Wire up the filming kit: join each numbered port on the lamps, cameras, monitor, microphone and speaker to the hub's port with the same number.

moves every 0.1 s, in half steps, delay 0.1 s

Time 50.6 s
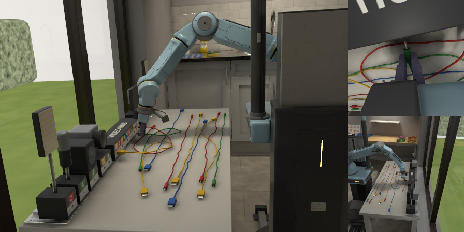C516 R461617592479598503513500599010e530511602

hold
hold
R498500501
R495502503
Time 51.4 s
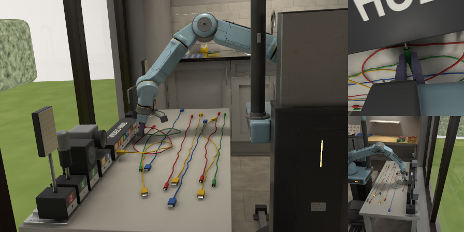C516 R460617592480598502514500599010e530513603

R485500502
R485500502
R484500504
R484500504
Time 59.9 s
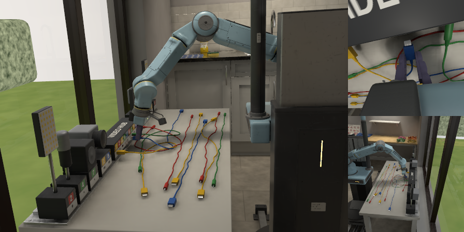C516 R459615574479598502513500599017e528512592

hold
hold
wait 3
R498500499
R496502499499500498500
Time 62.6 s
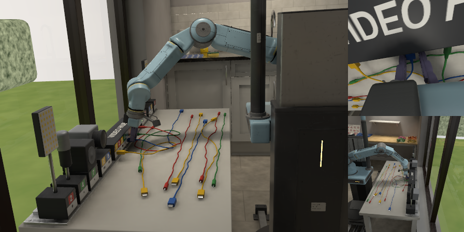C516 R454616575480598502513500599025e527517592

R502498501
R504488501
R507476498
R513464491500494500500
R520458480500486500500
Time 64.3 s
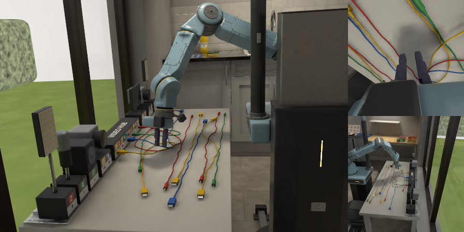C516 R491608524493598481405500532018e531506585

R533502453500464500500
R517502474500480500500
R506502491
R502500499498498499500
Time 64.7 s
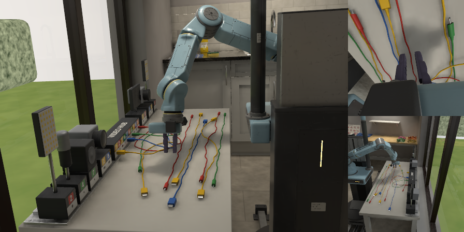C516 R496609518497598480401500514018e530507582

hold
R499500502
B498500500
B491500500
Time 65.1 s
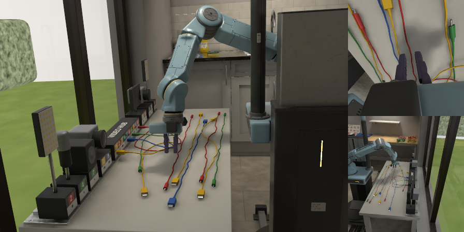C516 R496609518497598479401500514018e530507582

B478500500
B463500500
B452501500
B448501500
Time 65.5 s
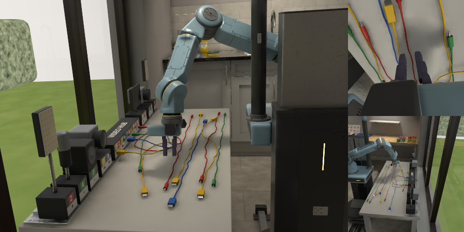C516 R494609506497598479401500514018e528507568

B451500500
B459500500
B471500500
B487500500
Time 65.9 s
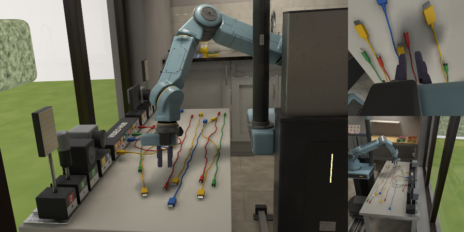C516 R491609486497598479401500514018e525507550

hold
hold
hold
hold
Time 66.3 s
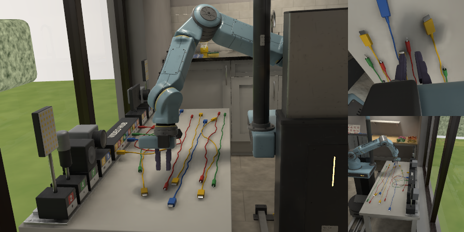C516 R491609485497598479401500514018e525507550

hold
R502518499
R503536495
R504554493
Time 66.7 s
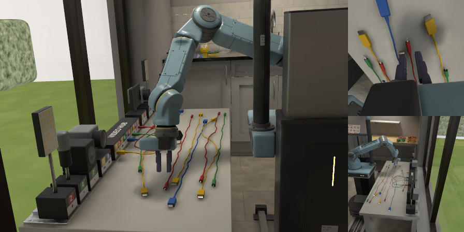C516 R491614484497598479401500514018e524510548

R503560495500498500500
R501546496
R500526500
hold
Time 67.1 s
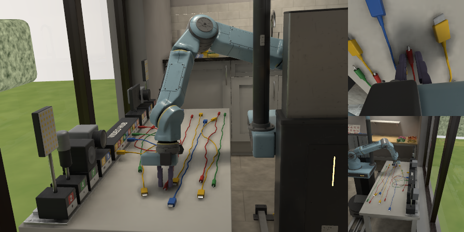C516 R492622483497598479401500513018e522516545

R500504500
R500502500500500500482
hold
hold
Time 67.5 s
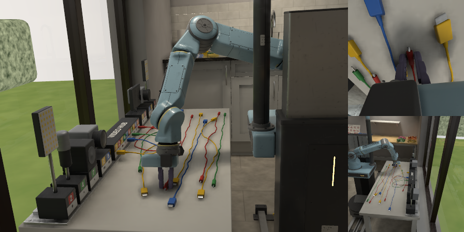C516 R492623483497598479401500513011e522516545

hold
hold
hold
hold
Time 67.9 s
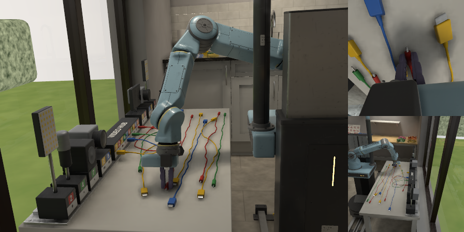C516 R492623483497598479401500513010e522516545

hold
R500488500
R500470500500502500500
R496446501500506500500
R489430501500514500500
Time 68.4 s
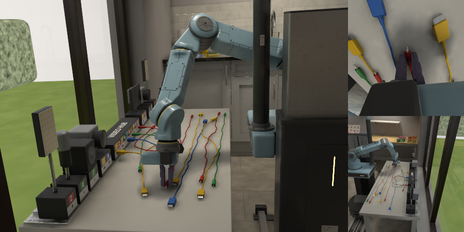C516 R492618483497598479401500514010e524512546

R474422503500532500500
R457424507500550500500
R445442510501562498500
R440462515500570500500
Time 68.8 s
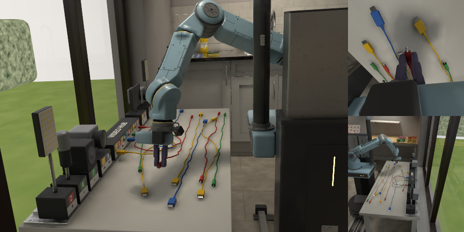C516 R483601485490598482412500547010e528502546

R443482534500570500500
R447496558500568500500
R449504588500570500500
R451506611500572500500
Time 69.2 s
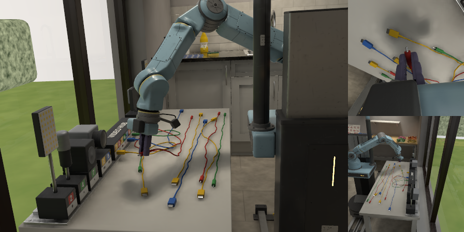C516 R471599497482598489449500586010e530499544

R455504622500570500500e500496537
R456506627500568500500
R458508627500560500500
R463506623500550500500
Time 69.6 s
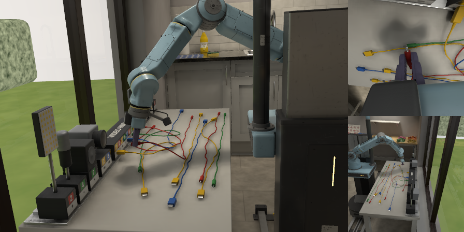C516 R461601525479598499498500600010e529500553

R475506624500532500500
R488506621500514500500
R501510620
R508516616
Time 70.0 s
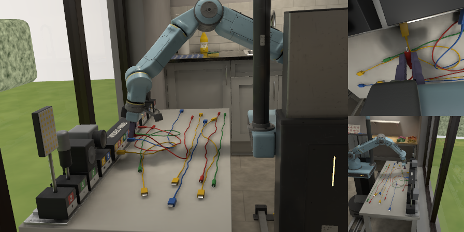C516 R458602548480598502513500599010e530501567

R508526616502500501500
R507536614
R502540600
R499538581
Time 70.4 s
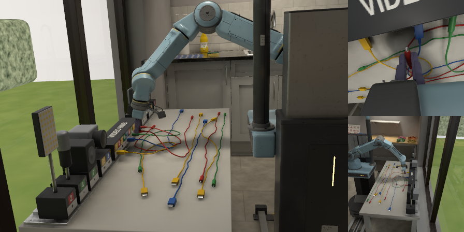C516 R460608573480598503514500599010e532506582

R497536551
R493532525
R491524510
R491516504
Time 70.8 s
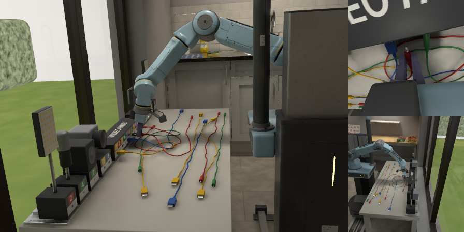C516 R459616583480598503514500599010e530512586

R494506500
hold
hold
hold
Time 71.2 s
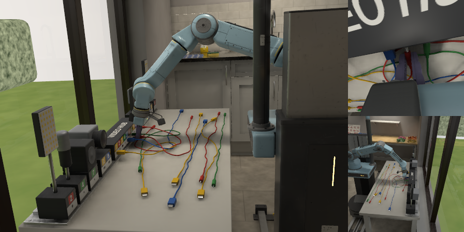C516 R458617583479598503514500599010e530513586

R498500501
R494500500
R491500502
R491500502
R489500501
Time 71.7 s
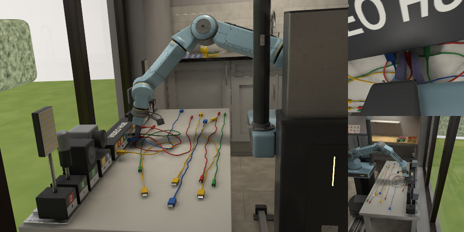C516 R456617584479598503514500599010e529515586

R485500502
R485500502
R485500502
R483500502
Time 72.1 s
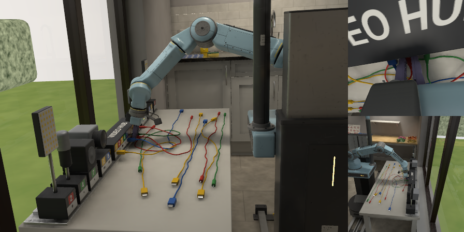C516 R454617584480598503514500599010e528517586

R481500503
R481502503
R483502502
R489500501
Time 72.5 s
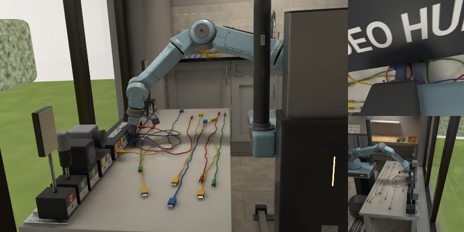C516 R452617584481598503514500599010e528519586

R492500500
R498500499
R502500499
hold
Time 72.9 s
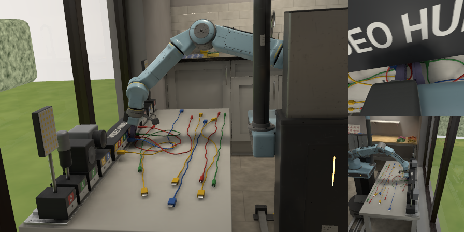C516 R452617584480598503514500599010e528518586

R502500499
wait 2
R502500499498500499510
R502500499498500499508
hold
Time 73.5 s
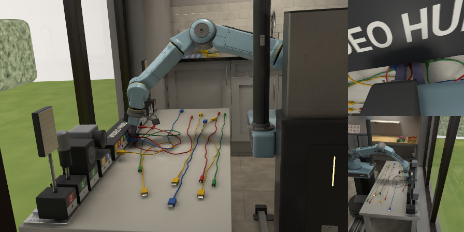C516 R452617584479598502513500599015e528518586

hold
R502494501
R504484499
R510470494500498500500
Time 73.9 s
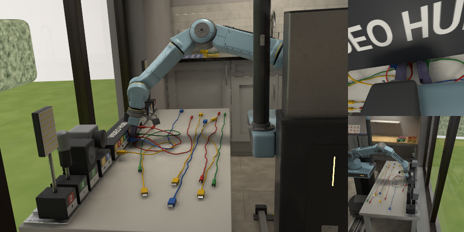C516 R453615584479598502513501599018e529516586

R516460486500494500500e514464502
R524458463500484500500e519456499
R537468433500470500500e519452491
R548482407500458500507e516454479
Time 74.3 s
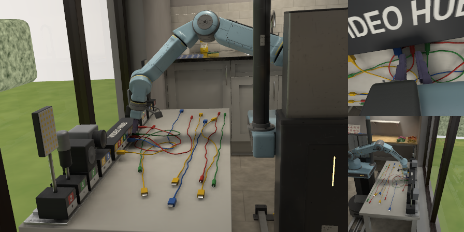C516 R457608578479598500505500600018e532507585

R555494386500448500500e510460472
R560502375502442499500e504470468
R560504377500442500500e501478465
R560506375500442500500e498484460
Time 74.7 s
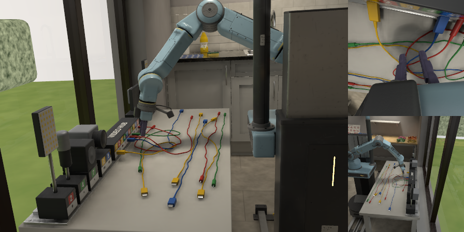C516 R470607553480598493465500594025e534500578

R559504379500444500500e495488457
R560504375500442500500e492492454
R560504377500442500500
R560504375500442500500
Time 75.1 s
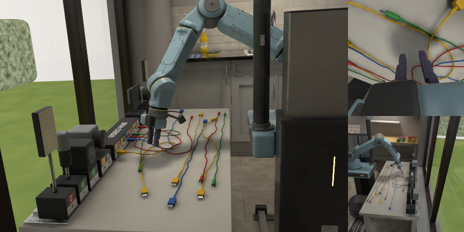C516 R484608523486598485425499566025e532497568

R562506376501442498500
R560508384501446498500
R549510401500454500500
R536514427498466499500
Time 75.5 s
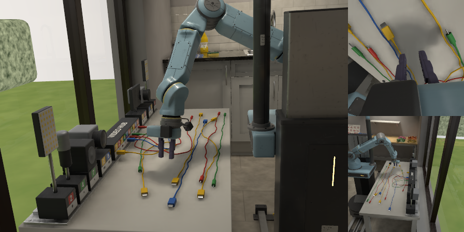C516 R496609500493598481406500534025e529500555

R522520456498480499500
R509520482500490500500
R502516494
R500510500
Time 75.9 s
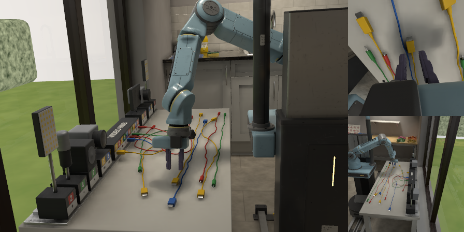C516 R500613492496598480402500520025e527503551

hold
hold
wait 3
R499500502
hold
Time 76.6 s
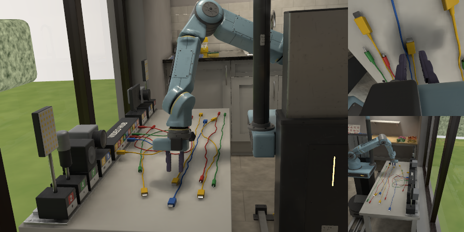C516 R500614492496598480402500520025e527503551

hold
hold
R500506500
R500516500
R501530498500498500500
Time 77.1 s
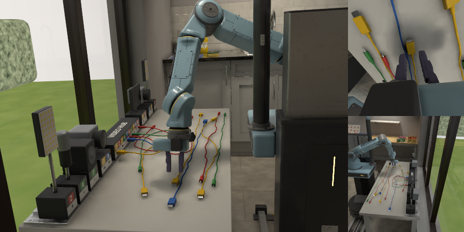C516 R500616492496598480402500520025e527504550

R501536498
R500532500
R500522500
R500510500
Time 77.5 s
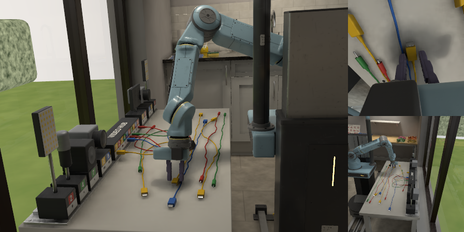C516 R500622492496598480402500519025e525509548

hold
R500506500500500500475
hold
hold
hold
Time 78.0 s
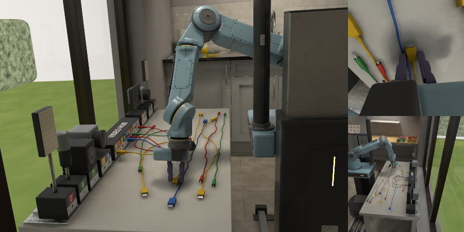C516 R500622492496598480402500519019e525509548

hold
hold
hold
hold
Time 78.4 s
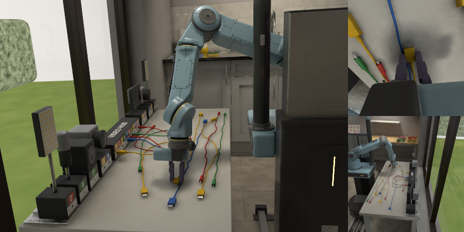C516 R500622492496598480402500519017e525509548

R500492500
R498474501
R489450501500506500500
R476430504500514500500
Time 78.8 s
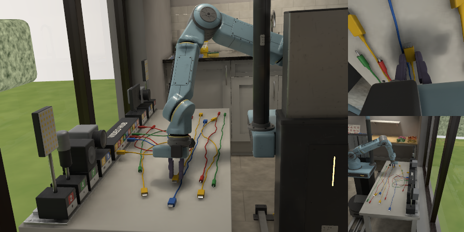C516 R499616492495598480402500521017e526505550

R448422507500534500500
R425426511498552499500
R412442518498564499500
R411464530500568500500
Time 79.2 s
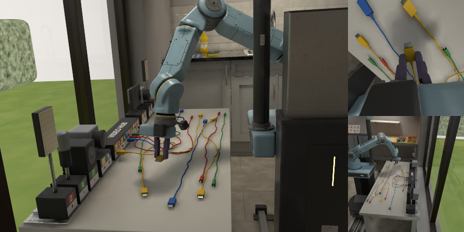C516 R482600496488598483420500560017e530498552

R415484556500568500500
R420498582500568500500
R422506605500570500500
R426508613500570500500e490520528
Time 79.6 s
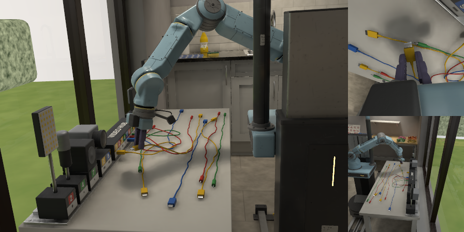C516 R466599511482598490455500589017e529500553

R440512616500572500500e492518529
R459518615500568500500
R481528609500556500500
R497536605500540500500
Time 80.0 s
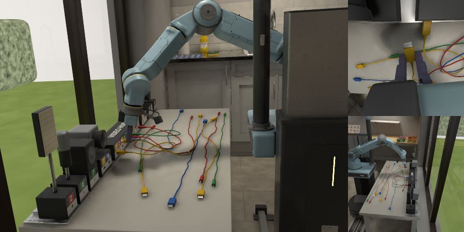C516 R457603536480598500503501600017e528504560

R502542602502522501500
R500542591502508501500
R497540565
R495534536
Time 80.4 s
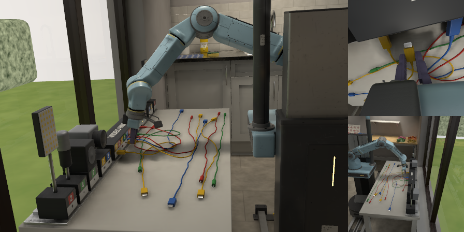C516 R457613556479598503514500599017e527509569

R494524515
R492514506
hold
R498502499
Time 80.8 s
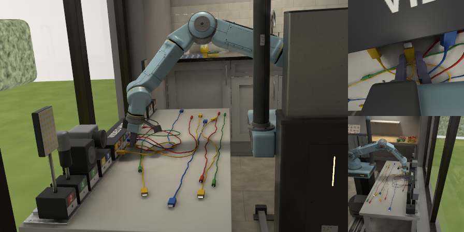C516 R455616558479598503514500599017e525512570

hold
hold
R498500499
R496498499
R492500500
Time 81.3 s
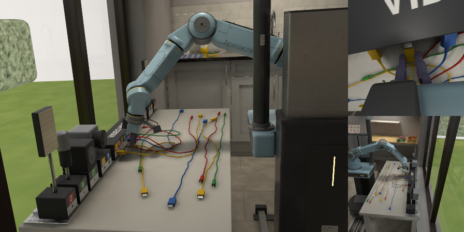C516 R455616558479598503514500599017e525512570

R490500499500502500500
R489500501
R487500503
R485500502
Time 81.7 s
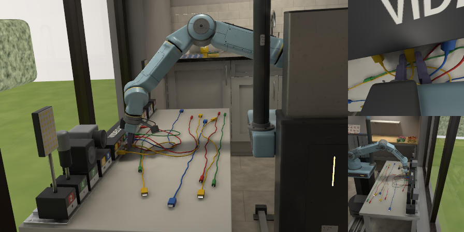C516 R452616558480598503515500599017e524514570

R485500502
R483500502
R482500504
R481500503
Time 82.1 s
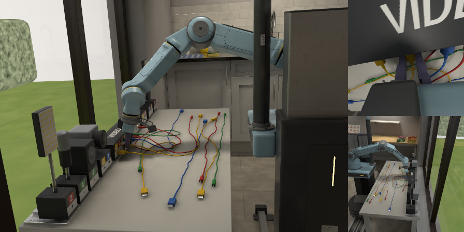C516 R450616558481598503515500599017e524516570

hold
hold
R491500502
R496500501
R502500501
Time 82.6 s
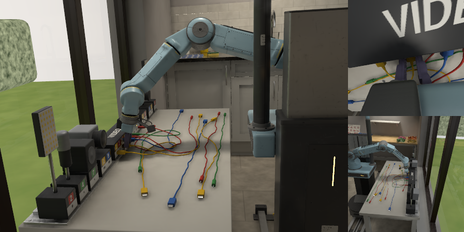C516 R450616558481598503515500599017e524516570

hold
R502500499
hold
hold
R502500499500500500510
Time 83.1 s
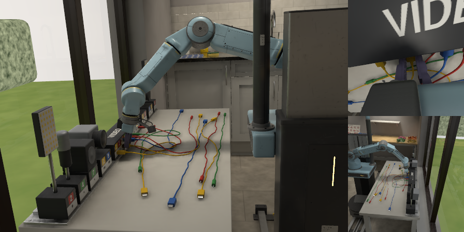C516 R450616558479598503514500599017e524516570

R502500499500500500507
hold
hold
R502494501
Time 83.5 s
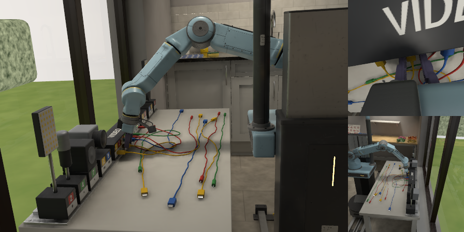C516 R451616558479598503514500599025e524516570

R504484499
R508470500
R514458504500504500500
R524458519500512500500
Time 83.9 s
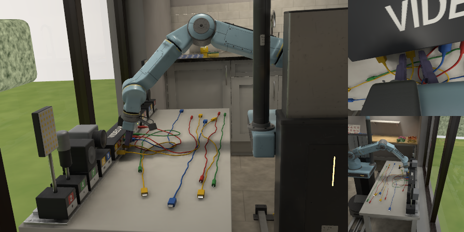C516 R452610558479598503515500599025e526510570

R539468539498520499500
R555480565498530499500
R567494582501542498500
R574502594501548498500
